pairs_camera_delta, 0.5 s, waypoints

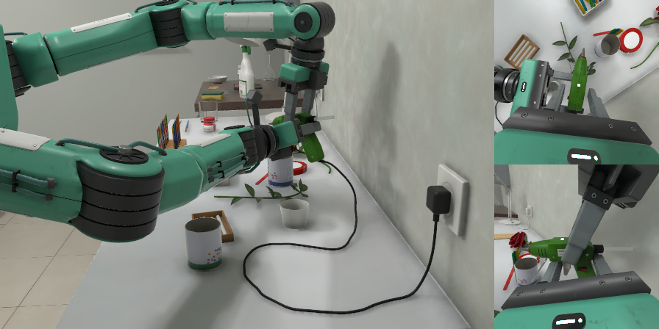R 126 -76 1068, 69 -21 69, 66 -18 -72, 55. L 110 -102 1061, -10 89 44, 70 -25 67, 46. Base. Camera 438, -4 -95 -30

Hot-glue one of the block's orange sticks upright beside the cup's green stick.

R: position x=+0 y=-1 z=+0 rotation rx=+0.0 ry=+0.1 rz=-0.1 grip=-1 | L: position x=-2 y=-23 z=-6 rotation rx=-0.1 ry=+0.3 rz=+0.0 | base forward=+0 left=+0 turn_left=+0.0
